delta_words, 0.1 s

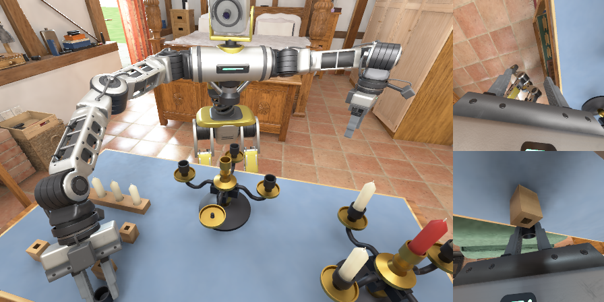R -221 449 159, 29 82 -49, 85 0 52, 26. L 395 323 569, 0 100 0, -67 0 -74, 67. Base. Camera 488, 1 59 81, 100 -1 0

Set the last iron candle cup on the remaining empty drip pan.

R right 4 up 14 away 2 ccw 2 close 10 L right 0 B500500500
